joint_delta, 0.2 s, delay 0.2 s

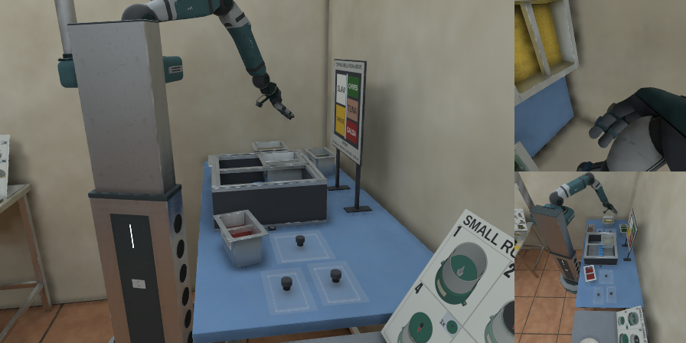R joints 34 70 82 -21 -70, 620 -405 1027, 7 -73 -68, 94 27 -19, 29, tips 15 25 124, 23 69 126, 6 69 125. Torso joints 935. Base. Camera -1159 -643 1326, 93 21 -30, 21 -98 -4

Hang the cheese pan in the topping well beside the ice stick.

R423502503507628501t500500500i500500500m500500499 B500500500
